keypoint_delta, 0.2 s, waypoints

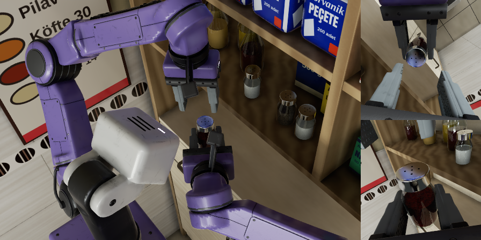R -21 728 591, -2 27 96, 100 0 2, 41. L -30 636 600, 4 100 3, -98 4 20, 52. Camera 777, -8 75 66, 99 10 0

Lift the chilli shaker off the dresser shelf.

R502499496490498494470499503 L506510492497498512484503474
